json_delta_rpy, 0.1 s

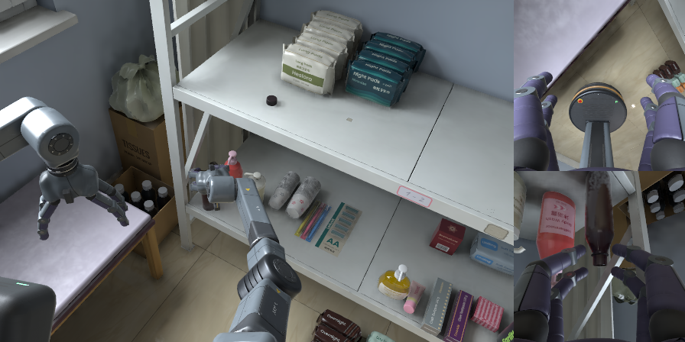R 934 -343 169, 80 2 -61, -2 100 0, 42, tips 22 -31 176, 22 30 176, -22 30 176, -22 -31 176. L 580 -1 468, 0 0 -100, 0 -100 0, 151, tips 22 88 176, 22 -88 176, -22 -88 176, -22 88 176. Camera -98 -192 1299, 65 -21 -73, -25 -97 5

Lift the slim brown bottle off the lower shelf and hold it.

{"right": {"position": {"x": 0.3, "y": 0.2, "z": -0.7}}}
